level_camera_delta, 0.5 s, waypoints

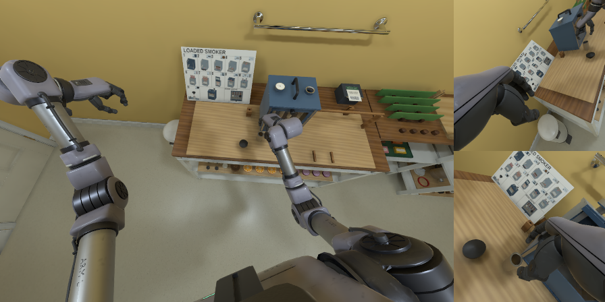R 196 703 395, -3 100 3, -27 -4 96, 35, tips 15 12 124, 24 80 126, 5 44 74, -11 40 66, -27 37 59. L -400 460 356, 5 100 8, -62 10 -78, 28, tips 15 -25 125, 22 -69 126, 5 -68 125, -11 -41 66, -27 -38 59. Base. Camera 838, 0 93 36, 100 0 0

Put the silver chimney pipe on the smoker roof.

R499551502500497498499t501501500i500499500m500500500r500500500l500500500 L500500500500500500499t500500500i500500500m500500500r500500499l500500500 B500500500
